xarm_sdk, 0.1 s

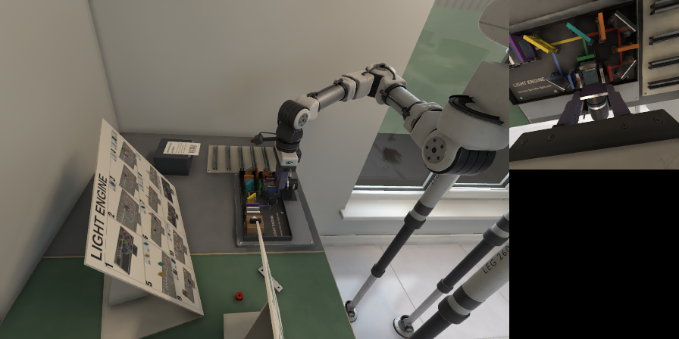R 615 -84 870, 1 0 -100, 27 -96 0, 45. Base. Camera 636 575 1389, 8 -80 -60, -98 -17 10
arm.set_servo_cartesian([614.7, -84.2, 869.9, -180.0, -0.5, 15.7])
arm.set_gripper_position(351)
base.move(0.0, 0.0, 0.0)

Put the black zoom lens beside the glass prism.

arm.set_servo_cartesian([614.7, -84.2, 858.9, -180.1, -0.3, 15.8])
arm.set_gripper_position(275)
base.move(0.1, -0.2, 0.0)
